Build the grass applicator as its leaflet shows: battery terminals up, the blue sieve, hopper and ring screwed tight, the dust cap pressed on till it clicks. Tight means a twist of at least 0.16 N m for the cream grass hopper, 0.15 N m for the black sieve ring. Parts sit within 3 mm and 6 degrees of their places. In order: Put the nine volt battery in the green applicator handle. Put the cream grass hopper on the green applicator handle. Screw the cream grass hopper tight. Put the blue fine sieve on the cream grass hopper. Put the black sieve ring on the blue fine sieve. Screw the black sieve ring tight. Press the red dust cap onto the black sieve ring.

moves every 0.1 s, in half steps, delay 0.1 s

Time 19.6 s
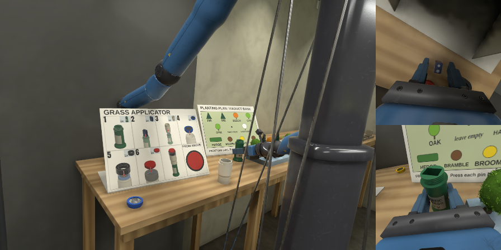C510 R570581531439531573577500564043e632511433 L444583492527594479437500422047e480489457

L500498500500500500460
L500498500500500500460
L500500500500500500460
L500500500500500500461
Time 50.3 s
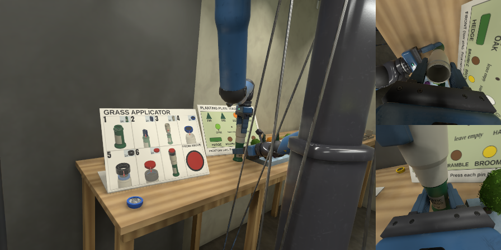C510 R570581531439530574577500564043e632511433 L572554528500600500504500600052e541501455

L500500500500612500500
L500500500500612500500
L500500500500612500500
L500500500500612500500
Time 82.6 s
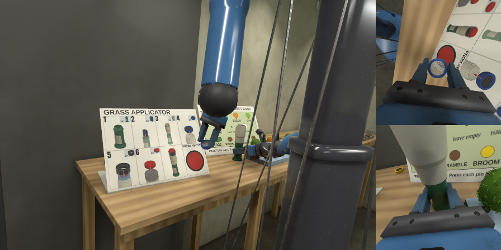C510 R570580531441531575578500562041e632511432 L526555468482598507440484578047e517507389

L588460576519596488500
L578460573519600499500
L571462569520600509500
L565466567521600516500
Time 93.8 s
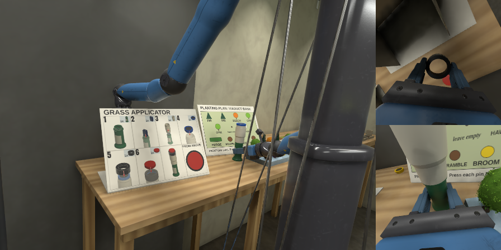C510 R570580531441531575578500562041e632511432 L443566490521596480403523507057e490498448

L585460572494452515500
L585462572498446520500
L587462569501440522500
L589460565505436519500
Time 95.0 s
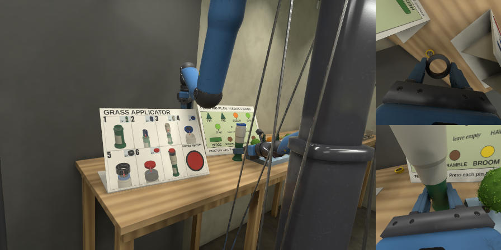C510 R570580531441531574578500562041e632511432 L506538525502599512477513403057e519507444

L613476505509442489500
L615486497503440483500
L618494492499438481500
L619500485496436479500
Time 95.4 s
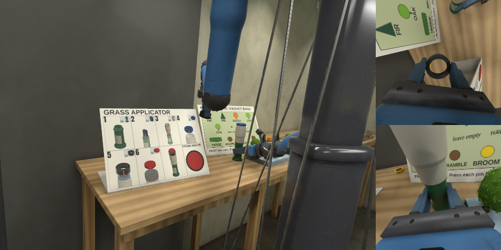C510 R570580531441531574578500562041e632511432 L531535524504598517524516404057e525508441

L616504479495438476500
L609506475493442475500
L596506474491446479500
L573504482493460484500
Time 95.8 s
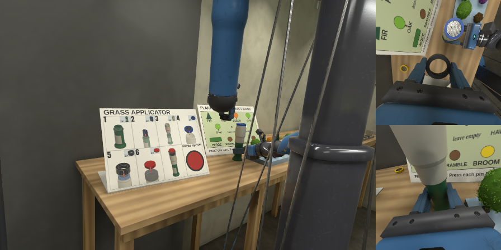C510 R570580531441531574578500562041e632511432 L555535519513598517565504424057e530509438

L548502488497474489500
L522500494499486495500
L505500499
hold
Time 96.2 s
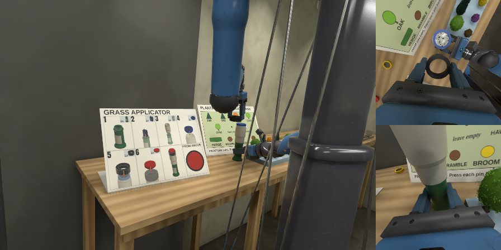C510 R570580531441531574578500562041e632511432 L561536517515597517574500433057e531509437

hold
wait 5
L510500510
L521502524
L533502535
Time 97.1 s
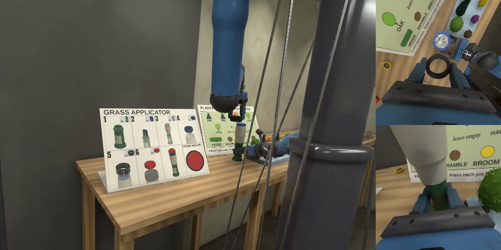C510 R570580531441531575578500562041e632511432 L563536520515597517574500433057e532508439

L540504544
L538508543
L531512534501500498500
L517516519
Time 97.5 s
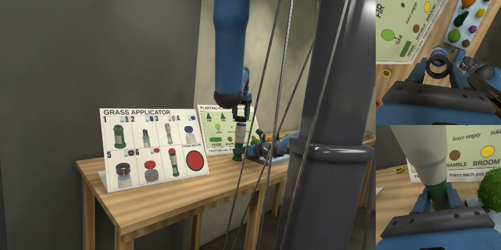C510 R570580531441531574578500562041e632511432 L572539529515597516574500433057e536505447

L505516507
L500514500
L498514499
L498514499
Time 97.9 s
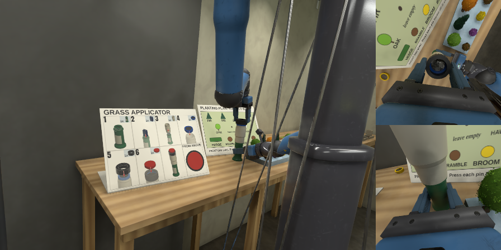C510 R570580531441531574578500562041e632511432 L572542529516597517574500433057e536505447

L500512500
hold
L500506500
hold
hold
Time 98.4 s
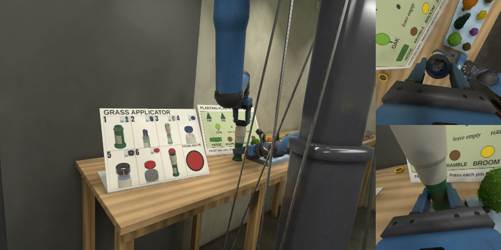C510 R570580531441531574578500562041e632511433 L572543529516597517574500433057e536505447

L500500500
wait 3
L500500500500500500515
L500500500500500500510
hold
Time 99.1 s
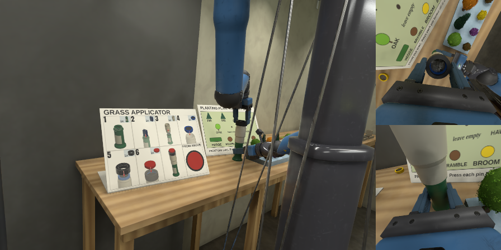C510 R570580531441531574578500562041e632511432 L572543529516597517574500433057e536505447

hold
hold
hold
hold
L500502500495500504500
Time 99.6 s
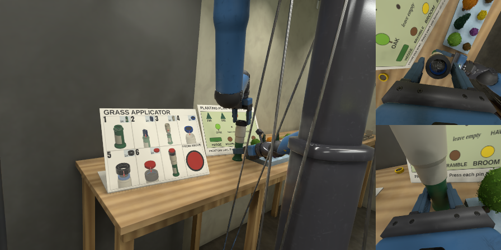C510 R570580531441531574578500562041e632511432 L572543529516597517574500433067e536505447

L498504499490500510500
L498502499486500513500
L499500497482500515500
L498500499482500515500
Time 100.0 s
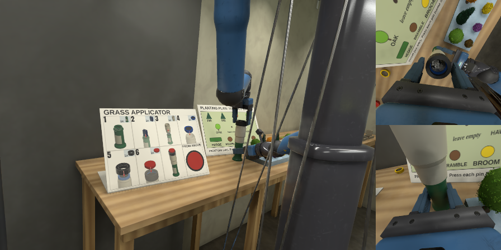C510 R570580531441531574578500562041e632511432 L572543529507600507574499433067e539502453

L498500499486500513500
L498498499491494508500
L498498499496486502460
L500500500500488500460
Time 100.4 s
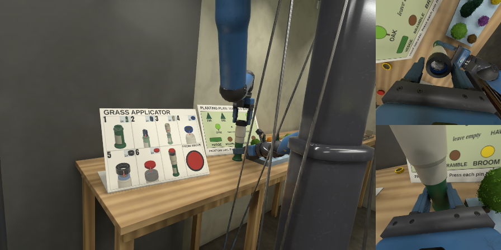C510 R570580531441531574578500562041e632511432 L572543529500600499578499437067e541500457

L500500500500494500460
hold
L500500500500500500460
L500500500500500500490
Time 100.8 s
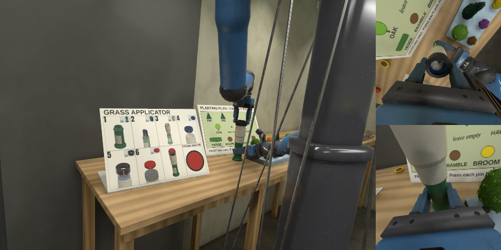C510 R570580531441531574578500562041e632511432 L572543529500600499579499439056e541500457

L500500500502502501490
L500500500502520501490
L500500500500544500500
L500500500500572500500
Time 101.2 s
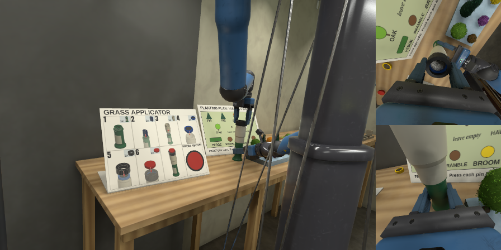C510 R570580531441531575578500562041e632511433 L572543529500600499568499427056e541500457

L500500500500596500500
L500500500500608500500
L500500500500612500500
L500500500500612500500
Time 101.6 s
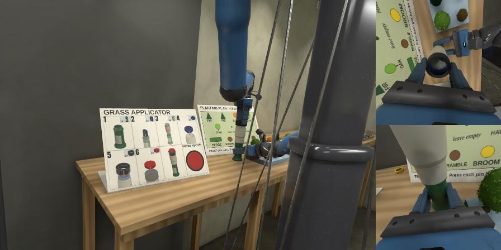C510 R570580531441531574578500562041e632511432 L572543529500600500496499400056e542500457

L500500500500612500500
L500500500500612500500
L500500500500612500500
L500500500500610500500
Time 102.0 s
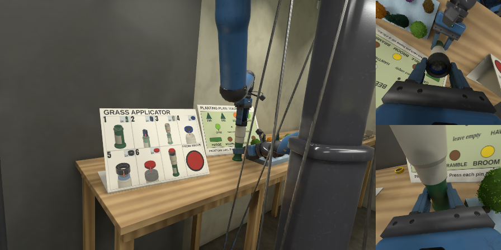C510 R570580531441531574578500562041e632511432 L572544529500600500416500446056e541500457

L500500500500610500500
L499500502500612500500
L499500502500612500500
L500500500500612500500
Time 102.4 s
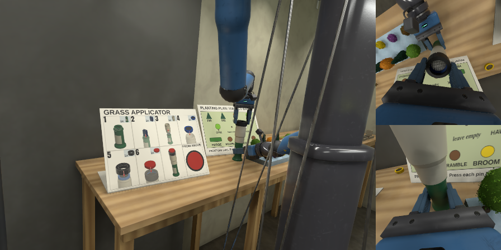C510 R570580531441531574578500562041e632511432 L572544529500600500402500517056e541500457

L500500500500612500500
L500500500502612501500
L500500500502610501500
L500500500499612502500
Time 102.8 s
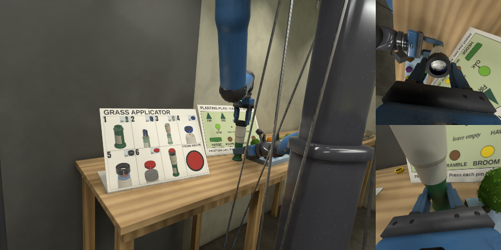C510 R570580531441531575578500562041e632511433 L572544529501600501448500585056e541500456

L500500500499612502500
L500500500502612501500
L500500500502612501500
L500500500500612500500
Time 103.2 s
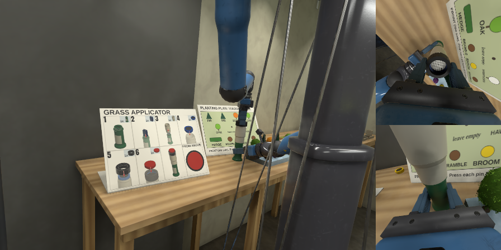C510 R570580531441531575578500562041e632511433 L572544529500600500531500595056e541500457

L500500500500610500500
L500500500500612500500
L500500500500612500500
L500500500500612500500
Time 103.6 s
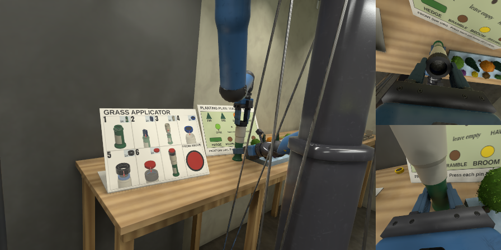C510 R570580531441531574578500562041e632511432 L572544529501600500592500540056e541500457

L500500500500608500514
L498500499500572500511
L498500499500528500500
hold
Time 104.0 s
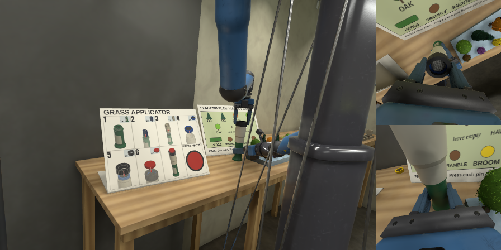C510 R570580531441531574578500562041e632511432 L572544529501600499599499487056e541500457

hold
hold
hold
L502500501500480500500
L500500500500456500500
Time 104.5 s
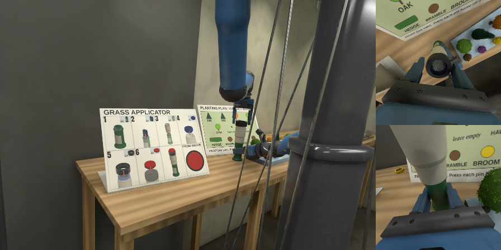C510 R570580531441531574578500562041e632511432 L571544529500600499599500489067e541500457

L500500500500428500500
L500500500500404500500
L500498500500392500500
L501498498500388500500
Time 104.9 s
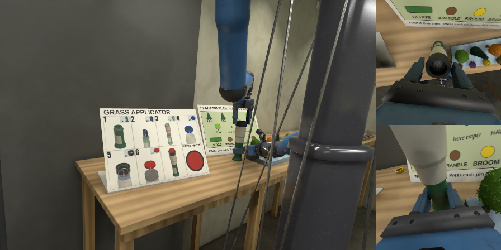C510 R570580531441531574578500562041e632511432 L572544529501600500588499547067e541500457

L500500500500388500500
L500500500500388500500
L500500500500388500500
L500500500500390500500
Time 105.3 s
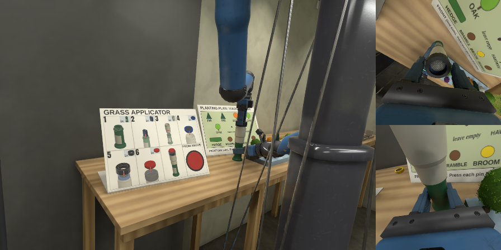C510 R570580531441531574578500562041e632511432 L572544529501600501522499598067e541500456

L500500500500390500500
L500498500500388500500
L500498500498388499500
L500500500498388499500
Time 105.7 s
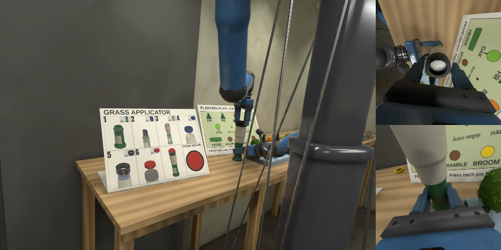C510 R570580531441531574578500562041e632511432 L572544529500600501441499581067e541500456

L500500500500388500500
L500500500500388500500
L500500500500390500500
L500498500500388500500
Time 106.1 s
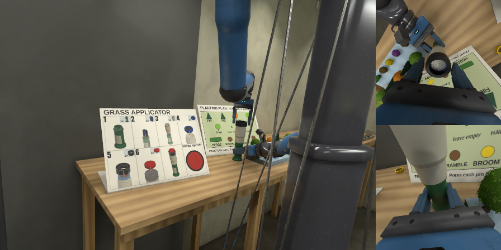C510 R570580531441531574578500562041e632511432 L572544529500600500400500509067e541500457

L501498498500388500500
L501500498500390500500
L500500500500390500500
L500500500500388500500
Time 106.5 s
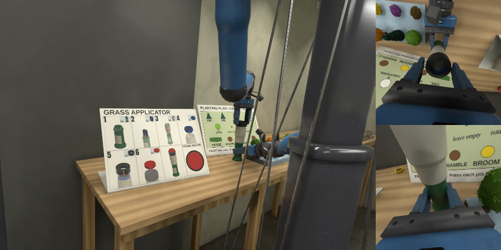C510 R570580531441531574578500562041e632511432 L572544529499600500428499431067e542500457

L500500500500388500500
L500500500500388500500
L498500499501388498500
L498500499501388498500
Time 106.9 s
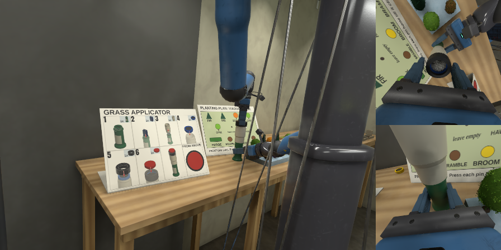C510 R570580531441531574578500562041e632511432 L572544529499600499505499400067e541500457

L500500500500388500500
L502498501500392500500
L501498498500428500500
L500500500500472500500
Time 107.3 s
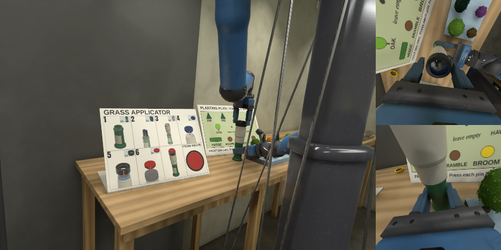C510 R570580531441531574578500562041e632511432 L572544529500600500575500434067e541500457

L500500500
hold
L500500500500500500460
L500500500500500500460
L500498500500502500460
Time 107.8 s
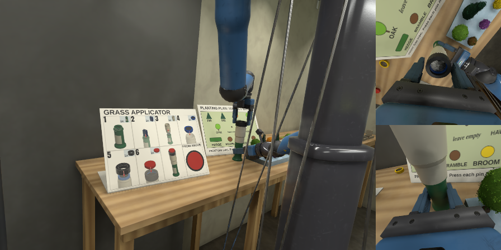C510 R570580531441531574578500562041e632511432 L572544529500600500579500439067e541500457

L500500500500520500500
L500500500500544500500
L500500500500572500460
L500500500502598501490
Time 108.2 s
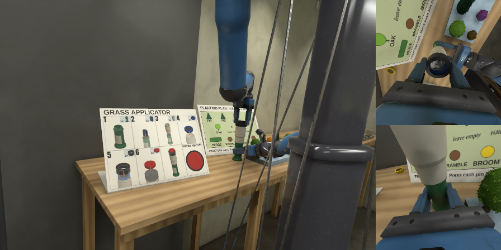C510 R570580531441531574578500562041e632511432 L572544529500600500556500417056e541500457

L500500500502608501490
L500500500500610500490
L499500502500612500500
L500500500500612500500
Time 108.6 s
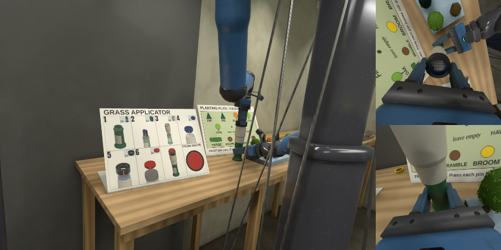C510 R570580531441531574578500562041e632511432 L572544529500600500475500403056e541500457

L500500500500612500500
L500500500500612500500
L500500500500612500500
L500500500500612500500
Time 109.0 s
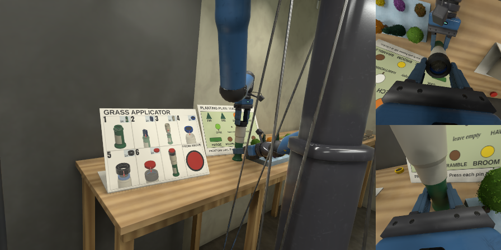C510 R570580531441531574578500562041e632511432 L572544529500600500411500455056e541500457

L500500500500612500500
L500500500500612500500
L500500500500612500500
L500500500502610501500
